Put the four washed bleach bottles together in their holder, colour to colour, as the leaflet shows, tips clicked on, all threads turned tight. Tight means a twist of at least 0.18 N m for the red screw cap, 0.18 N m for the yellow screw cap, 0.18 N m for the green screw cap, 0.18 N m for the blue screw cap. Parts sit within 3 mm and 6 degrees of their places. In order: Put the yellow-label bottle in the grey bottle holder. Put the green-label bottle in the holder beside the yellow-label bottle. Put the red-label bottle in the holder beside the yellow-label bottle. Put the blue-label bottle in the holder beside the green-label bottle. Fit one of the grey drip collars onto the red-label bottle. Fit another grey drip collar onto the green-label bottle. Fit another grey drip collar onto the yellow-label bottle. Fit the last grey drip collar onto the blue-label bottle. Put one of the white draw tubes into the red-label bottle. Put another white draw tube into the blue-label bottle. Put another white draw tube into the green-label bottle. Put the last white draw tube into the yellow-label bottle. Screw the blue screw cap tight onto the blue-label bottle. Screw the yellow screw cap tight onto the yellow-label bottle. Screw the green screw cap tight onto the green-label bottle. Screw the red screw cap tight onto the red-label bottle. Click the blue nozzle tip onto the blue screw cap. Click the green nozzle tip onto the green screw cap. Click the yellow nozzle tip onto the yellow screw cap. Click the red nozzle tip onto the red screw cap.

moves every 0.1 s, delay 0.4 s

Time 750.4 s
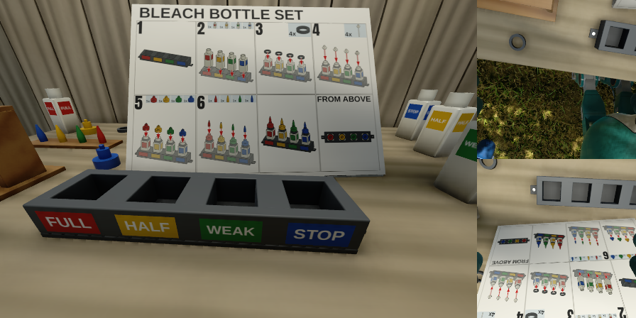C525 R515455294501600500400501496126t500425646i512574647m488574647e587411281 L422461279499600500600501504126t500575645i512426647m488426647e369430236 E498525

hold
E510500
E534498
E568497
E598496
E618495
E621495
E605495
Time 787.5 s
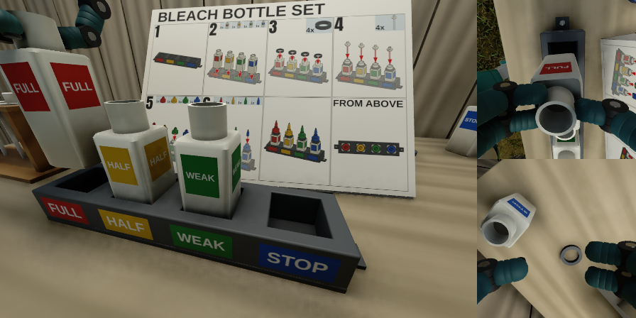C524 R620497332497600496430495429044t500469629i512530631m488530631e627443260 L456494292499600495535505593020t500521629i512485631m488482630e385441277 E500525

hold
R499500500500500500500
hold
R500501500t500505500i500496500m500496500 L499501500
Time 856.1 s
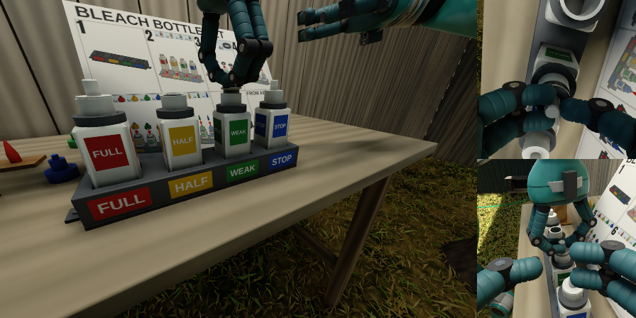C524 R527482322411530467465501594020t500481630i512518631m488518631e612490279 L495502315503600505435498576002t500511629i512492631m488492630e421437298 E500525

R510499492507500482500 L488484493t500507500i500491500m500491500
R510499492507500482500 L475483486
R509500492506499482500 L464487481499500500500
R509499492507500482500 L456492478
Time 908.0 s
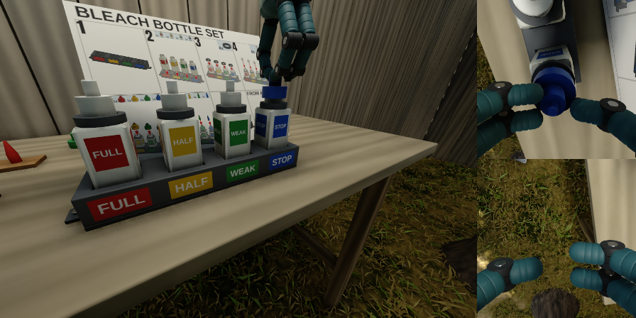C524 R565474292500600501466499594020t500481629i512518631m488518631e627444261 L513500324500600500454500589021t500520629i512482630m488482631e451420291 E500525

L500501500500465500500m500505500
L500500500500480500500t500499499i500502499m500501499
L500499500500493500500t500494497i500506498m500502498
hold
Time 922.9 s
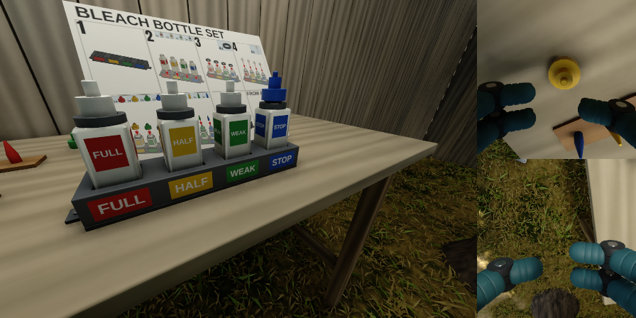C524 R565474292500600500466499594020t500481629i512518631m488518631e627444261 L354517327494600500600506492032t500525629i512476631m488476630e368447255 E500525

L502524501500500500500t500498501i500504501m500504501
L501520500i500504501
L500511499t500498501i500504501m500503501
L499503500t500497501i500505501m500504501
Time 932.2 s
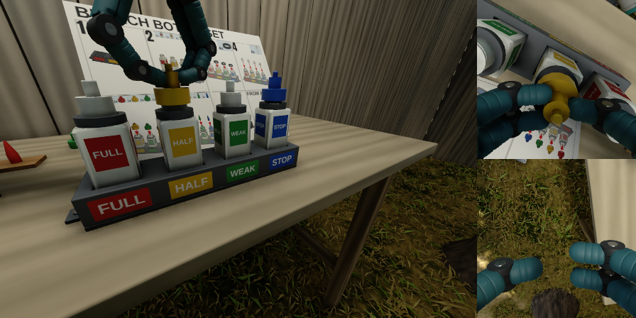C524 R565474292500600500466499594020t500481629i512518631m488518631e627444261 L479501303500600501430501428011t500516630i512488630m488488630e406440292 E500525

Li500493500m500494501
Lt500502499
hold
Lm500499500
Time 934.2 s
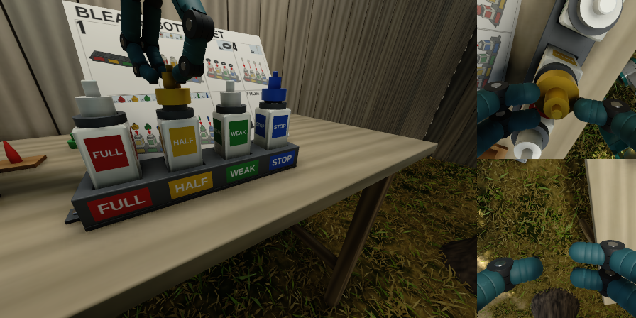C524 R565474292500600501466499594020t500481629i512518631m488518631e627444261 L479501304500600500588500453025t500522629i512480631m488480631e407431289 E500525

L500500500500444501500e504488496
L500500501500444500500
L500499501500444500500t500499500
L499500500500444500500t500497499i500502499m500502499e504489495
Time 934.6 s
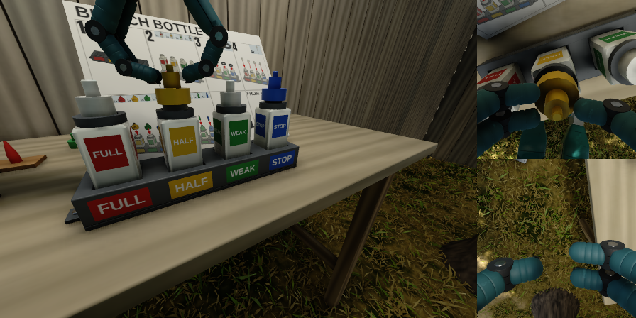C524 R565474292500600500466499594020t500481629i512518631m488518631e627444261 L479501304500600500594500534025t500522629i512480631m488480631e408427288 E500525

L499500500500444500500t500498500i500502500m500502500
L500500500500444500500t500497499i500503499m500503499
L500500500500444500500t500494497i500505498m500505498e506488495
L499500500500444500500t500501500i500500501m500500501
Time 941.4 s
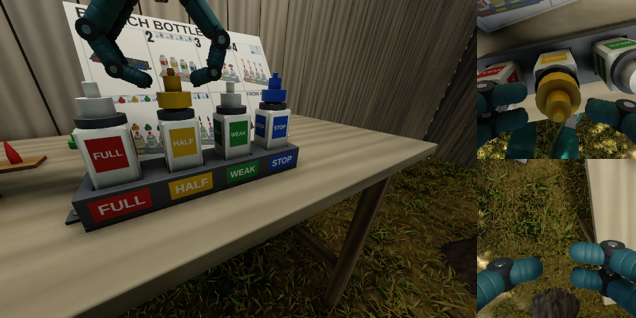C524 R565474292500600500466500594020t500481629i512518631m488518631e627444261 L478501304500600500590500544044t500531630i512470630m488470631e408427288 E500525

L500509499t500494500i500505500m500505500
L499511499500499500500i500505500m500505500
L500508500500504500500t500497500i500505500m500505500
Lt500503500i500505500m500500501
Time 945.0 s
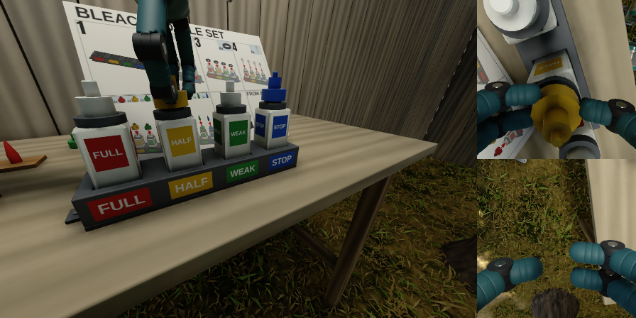C524 R565474292500600500466499594020t500481629i512518631m488518631e627444261 L479506304500600500498500400030t500525630i512481630m488476631e407437292 E500525

L497502502500509500500t500490494i500499500m500515494
Lt500492496i500498501m500513495
Lt500494497i500498501m500512496
Lt500495498i500497501m500510496
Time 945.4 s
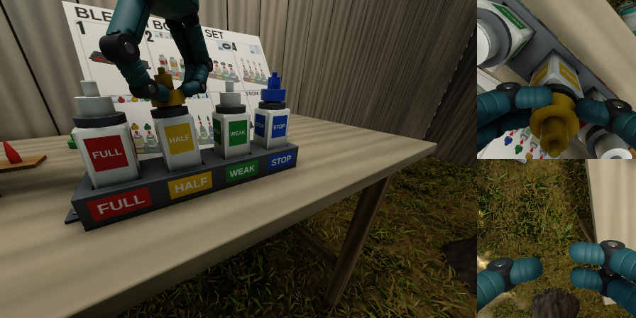C524 R565474292500600501466499594020t500481629i512518631m488518631e627444261 L480506303500600500459500409024t500523628i512489627m488474631e407439293 E500525

Lt500497499i500499500m500505498
Lt500499500i500501499m500500501
Lt500501500i500500499m500499500
L496502502500498500500t500503500i500498500m500497500
L498499502t500504500i500496500m500496500
L499494501500501500500t500508500i500487501m500493501
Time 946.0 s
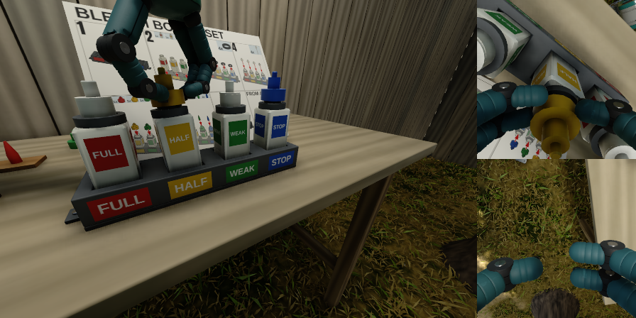C524 R565474292500600501466499594020t500481629i512518631m488518631e627444261 L480506303500600500457500410026t500523628i512486627m488474631e407439293 E500525

L499491501i500483503
L500490500t500504501i500487503m500499499
L500493500i500494502m500503498
Lt500499501
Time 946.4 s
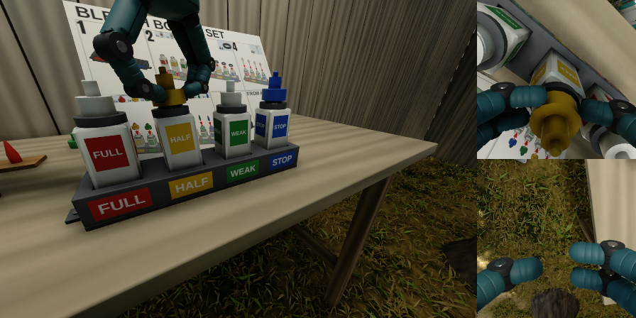C524 R565474292500600500466499594020t500481629i512518631m488518631e627444261 L479505304500600500457499410035t500528629i512482627m488470632e407439293 E500525

L500499500
hold
hold
L501499500500497500500
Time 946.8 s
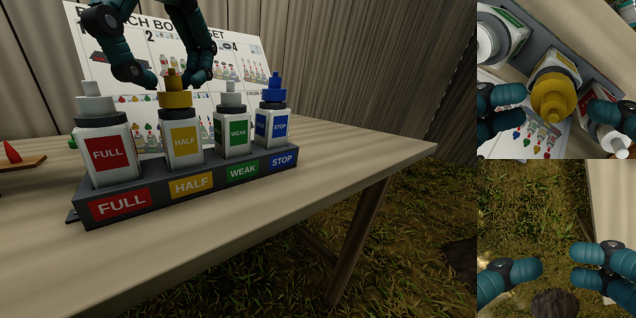C524 R565474292500600501466499594020t500481629i512518631m488518631e627444261 L479502304500600500457499410045t500532629i512470630m488470631e407438292 E500525

L502498501500494500500
L502499501500491500500
L501500500500489500500
L500500500500488500500e499495498
L500500500500489500500
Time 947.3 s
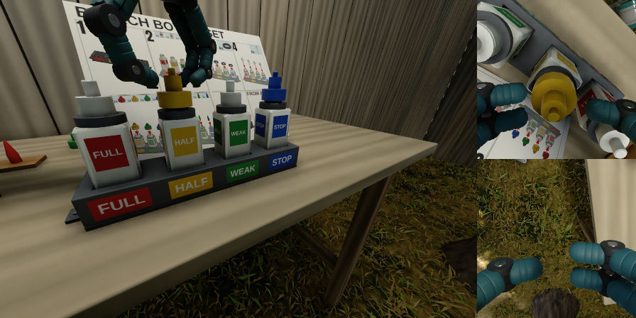C524 R565474292500600500466499594020t500481629i512518631m488518631e627444261 L480501304500600500463500407044t500531630i512470630m488470631e407437292 E500525

L500500500500489500500
L500501500500489500500
L500503500500490500500
L500506500500493500500t500495500i500504501m500504500
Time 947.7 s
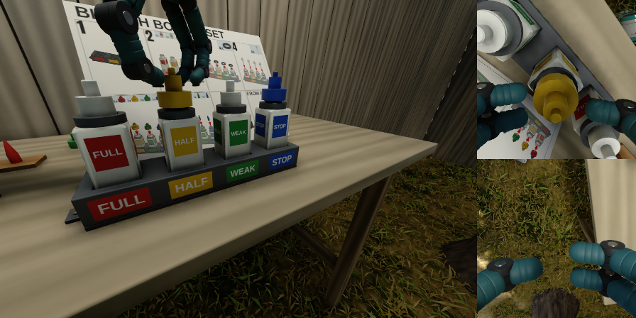C524 R565474292500600500466499594020t500481629i512518631m488518631e627444261 L480501304500600500479500402044t500531630i512470630m488470631e407436292 E500525

L500509500500499500500t500494500m500505500
L500511500500505500500i500505500m500505500
L500507500t500497500i500505500m500505500
Lt500503500i500505500m500501500
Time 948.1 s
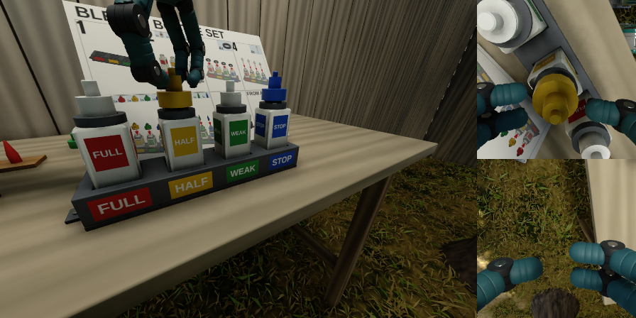C524 R565474292500600501466499594020t500481629i512518631m488518631e627444261 L480503304500600500491500400042t500530630i512470630m488471631e407436292 E500525

Li500505500m500499500
Lt500491495i500508496m500508496
Lt500479489i500514492m500517492
Li500513493
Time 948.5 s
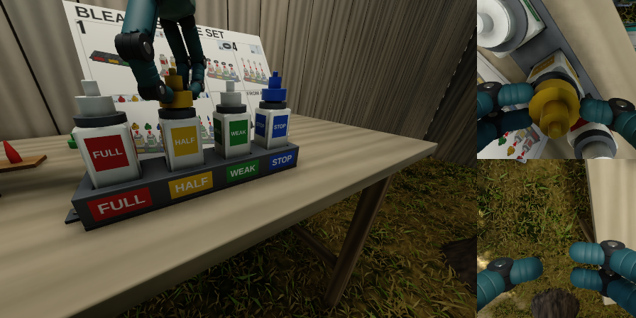C524 R565474292500600501466499594020t500481629i512518631m488518631e627444261 L480505304500600500487500401034t500527630i512476631m488475631e407438292 E500525

Lt500482491m500515494
L500500500t500481490i500515492m500516493
hold
hold
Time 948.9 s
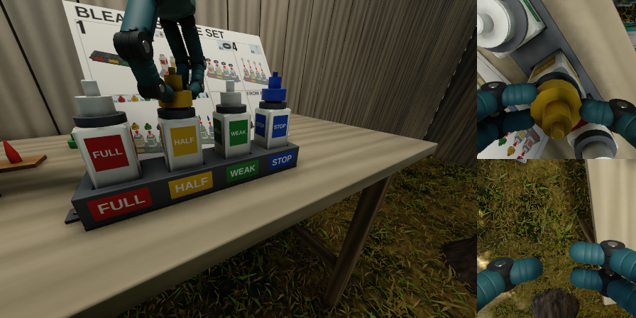C524 R565474292500600500466499594020t500481629i512518631m488518631e627444261 L480505304500600500487500401031t500525629i512478630m488476630e407438293 E500525

L500500500500509500500
L500500500500517500500
L500501499500520500500t500482491i500514493e501499500
L501501499500519500500t500480489i500516492m500518492
L501500499500512500500t500478487i500517490m500520490
L500500500500505500500t500476486i500519490m500522489
Lt500477486i500518490m500521489
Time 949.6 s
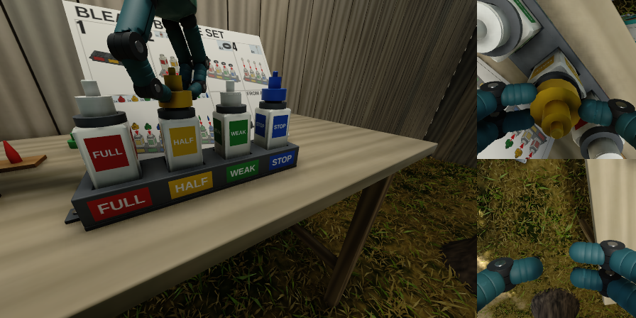C524 R565474292500600500466499594020t500481629i512518631m488518631e627444261 L479506304500600500472500404031t500525629i512478630m488476630e407438293 E500525

Li500517491m500520490
Lt500483491i500513494m500516493
Lt500494497i500505498m500506498
Lt500501500i500499500m500499500
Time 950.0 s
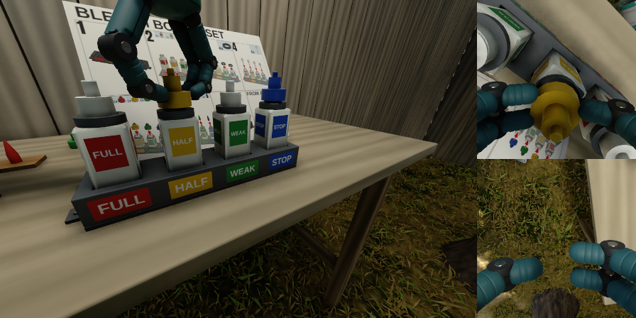C524 R565474292500600500466499594020t500481629i512518631m488518631e627444261 L480505304499600499459499409031t500525629i512478630m488476630e408438293 E500525

Lt500502500i500498500m500498500
L499500500t500504500i500496500m500497500
L499495500500500500500t500505500i500495500m500496500
L499489500500499500500t500505500i500494500m500495500
L497480501500495500500t500503500m500497500
L490475502500489500500t500495500i500503500m500505500
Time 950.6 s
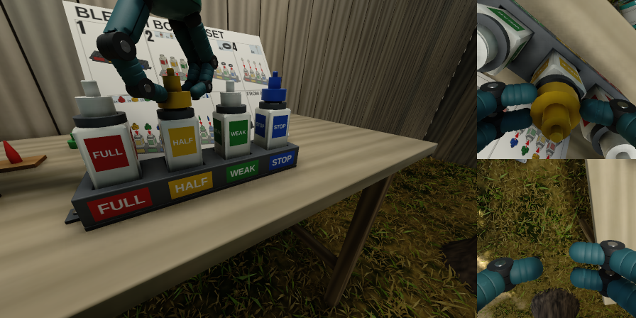C524 R565474292500600500466499594020t500481629i512518631m488518631e627444261 L480505304500600500458500409035t500527629i512477630m488474630e407438293 E500525

L474477503500482500500t500498500m500505500
L458481505500476501500t500494500m500505500
L450484506500473501500i500501500m500501500e463493470
L449486506500473501500t500489496i500506497m500506497
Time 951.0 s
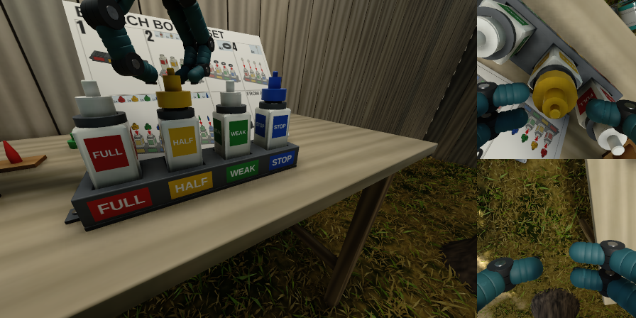C524 R565474292500600500466499594020t500481629i512518631m488518631e627444261 L478498304500600500466500406042t500531629i512472630m488471630e405435290 E500525

L450486507500470501500t500500499i500502500m500502500
L451487507500468502500t500494497i500508498m500508498
L453488507500466502500t500504503i500497502m500498502
L455489508501465502500t500503502
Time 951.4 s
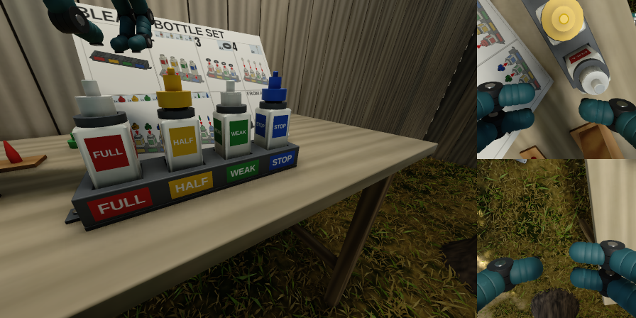C524 R565474292500600500466499594020t500481629i512518631m488518631e627444261 L458490306499600500504500400030t500524628i512477630m488476630e390432278 E500525

L456492508501466502500e484499476
L455494509501466502500
L455499512501465502500
L455506516501466502500
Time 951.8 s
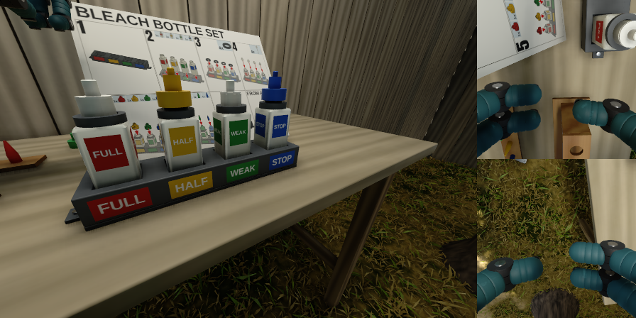C524 R565474292500600501466499594020t500481629i512518631m488518631e627444261 L437485309498600500552501414028t500523629i512478630m488478630e379433266 E500525

L460516522501468501500
L465524527501471501500
L472530531501476502500
L479534534502479502500
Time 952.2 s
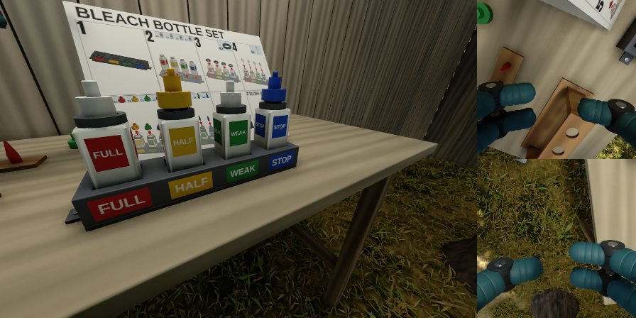C524 R565474292500600501466499594020t500481629i512518631m488518631e627444261 L418485315496600499588503452032t500525629i512476631m488476631e374435258 E500525

L484536535502482501500e510507521
L487536536501485501500
L490535536501487501500
L493533534502489501500
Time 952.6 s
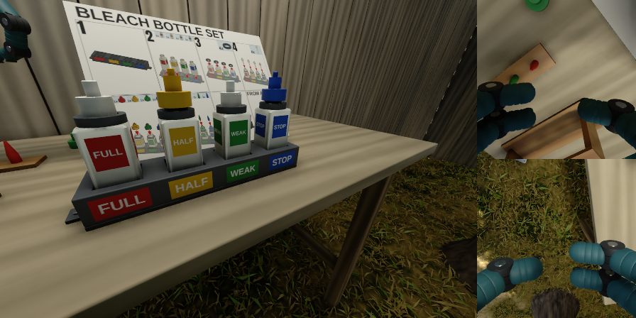C524 R565474292500600501466499594020t500481629i512518631m488518631e627444261 L405497327495600499599505489032t500525629i512476631m488476631e374439263 E500525

L496526527502492501500
L498517519501496501500
L500508510501498500500
L500502503
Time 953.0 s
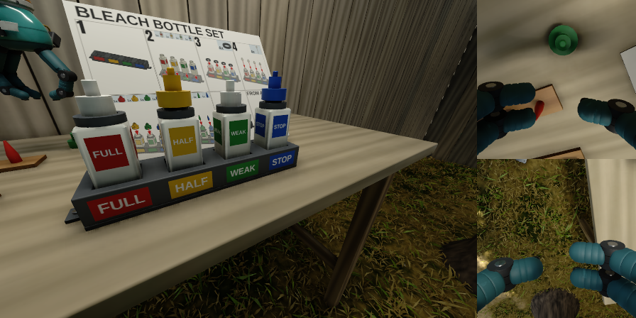C524 R565474292500600501466499594020t500481629i512518631m488518631e627444261 L400512343494600499599506510032t500525629i512476631m488476631e381444274 E500525

hold
hold
L503509500t500496500i500504500m500503500
L504519501t500495499i500502499m500503499
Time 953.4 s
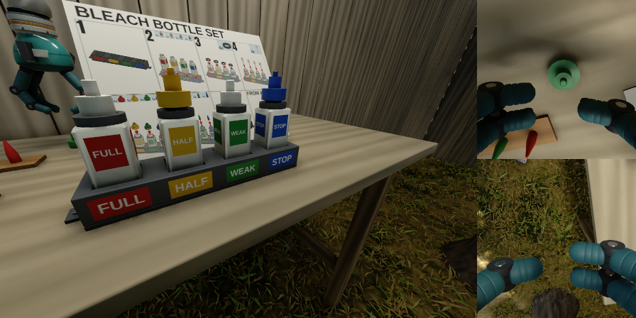C524 R565474292500600501466499594020t500481629i512518631m488518631e627444261 L400517348494600499599506514032t500525629i512476631m488476631e384447278 E500525

L504526501t500497500i500503500m500503500
L502526501t500497499i500502499m500502499
L501524500t500499500i500503500m500503500
L501520500t500497500i500504500m500505500
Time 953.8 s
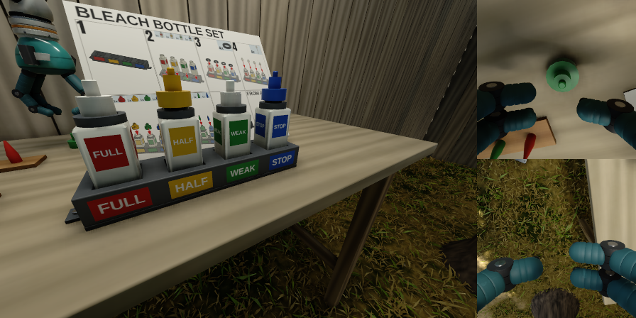C524 R565474292500600500466499594020t500481629i512518631m488518631e627444261 L401521348494600499599506514027t500522629i512478630m488478631e384448279 E500525

L500511500t500497501i500504501
L500503500t500497501i500504501m500505501
Lt500497500i500505500m500505500
Lt500497500i500505500m500505500
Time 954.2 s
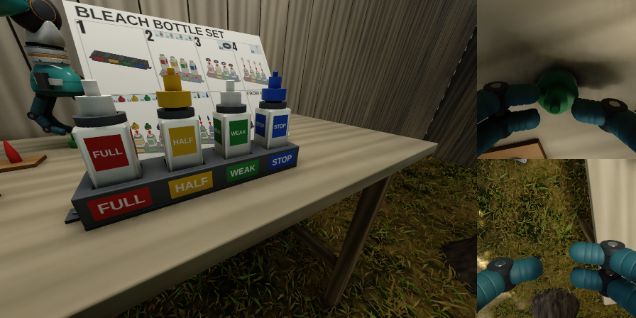C524 R565474292500600500466499594020t500481629i512518631m488518631e627444261 L401531348494600499599506514022t500520629i512481630m488481630e385453281 E500525

Lt500497500i500505500m500505500
Lt500501500i500505500m500501500
Lt500497498i500503498m500503498
Lt500492495i500506496m500506496
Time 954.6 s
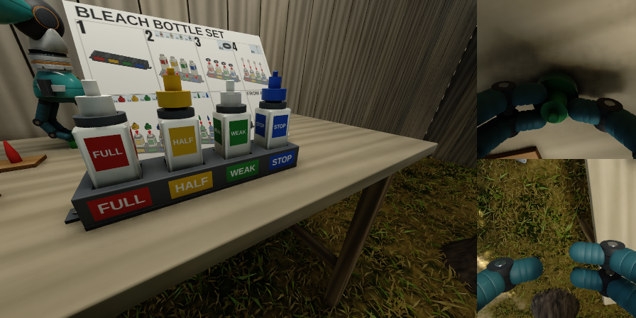C524 R565474292500600501466499594020t500481629i512518631m488518631e627444261 L401532348494600499599506514013t500516630i512486631m488487631e385453281 E500525

Lt500490494m500506496
Lt500492496
L500499500t500491496i500508496m500508497
L500496500500498500500
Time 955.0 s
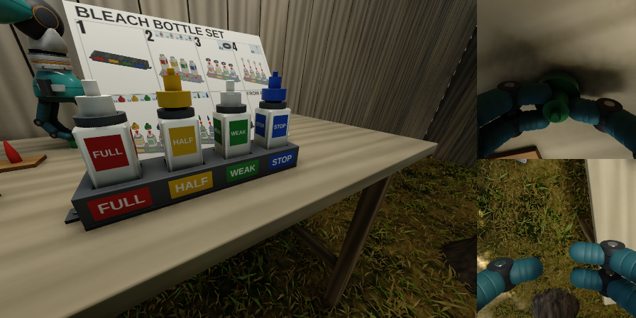C524 R565474292500600500466499594020t500481629i512518631m488518631e627444261 L401532348494600499599506514011t500516629i512488631m488488630e385453281 E500525

L501492498500493500500t500491495m500508496
L503490494501484500500e498490497
L506489488501475499500t500490494i500509495
L509487481501469499500m500509495
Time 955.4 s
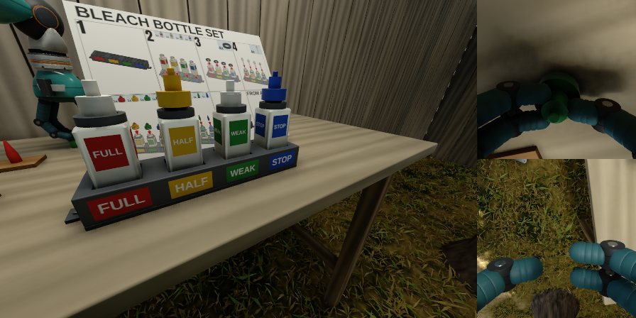C524 R565474292500600500466499594020t500481629i512518631m488518631e627444261 L401530348494600499598506517010t500515629i512488631m488488631e385453280 E500525

L511485475502465499500
L513482472502464499500t500489494
L515480471501464499500t500488493i500511494m500510494
L516479470501464498500m500511494
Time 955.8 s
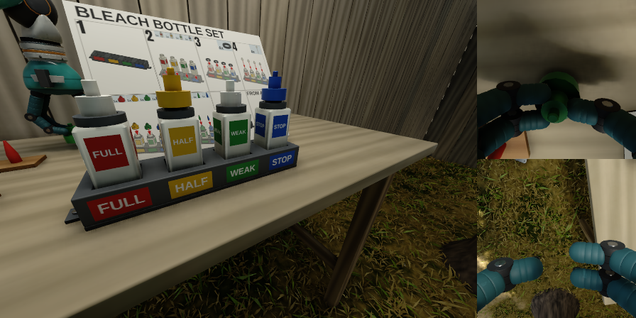C524 R565474292500600500466499594020t500481629i512518631m488518631e627444261 L404525342495600499585504553010t500515629i512488631m488488631e382448277 E500525

L517478470501464498500
L519476471500464498500e494487484
L521476473500465499500
L524475475500464499500
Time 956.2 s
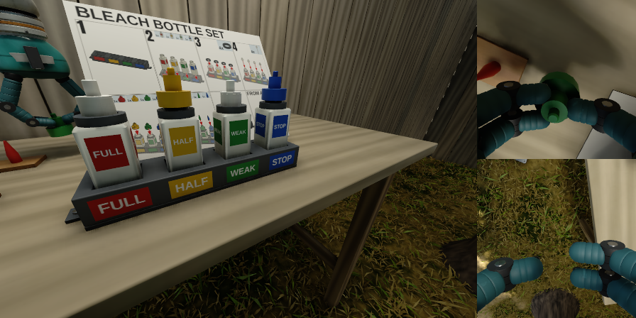C524 R565474292500600500466500594020t500481629i512518631m488518631e627444261 L410518331497600500552501585010t500515629i512488631m488488631e376443268 E500525

L526476477499464498500
L530475480500464498500
L533475483500464498500
L539475487499464498500e513485511
